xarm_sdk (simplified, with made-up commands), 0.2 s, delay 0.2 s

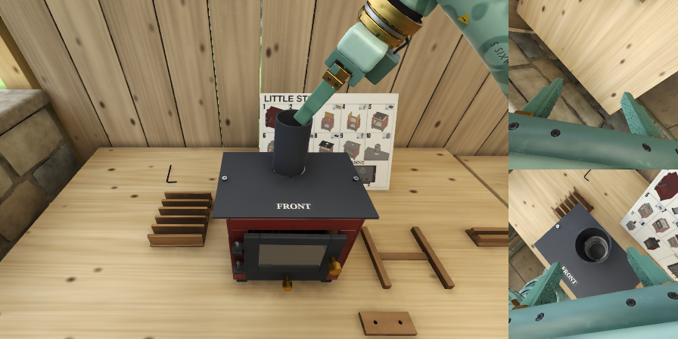R 539 -97 395, 26 42 -87, 87 -50 1, 94. L 425 426 291, 37 19 -91, -80 -43 -42, 85. Base. Head 0 40. Camera 178 0 558, 76 0 -64, 0 -100 0
right.set_servo_cartesian([538.7, -97.2, 395.1, 179.2, -29.6, 60.3])
right.set_gripper_position(724)
left.set_servo_cartesian([424.6, 426.4, 290.8, -155.1, -0.2, -62.0])
left.set_gripper_position(655)
base.move(0.0, 0.0, 0.0)
head.move(0.1, 40.1)

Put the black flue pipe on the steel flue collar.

right.set_servo_cartesian([526.3, -164.8, 395.2, 179.2, -29.6, 60.3])
left.set_servo_cartesian([424.7, 426.3, 290.7, -155.1, -0.2, -62.0])
base.move(0.1, -0.2, 0.0)
head.move(0.0, 40.2)
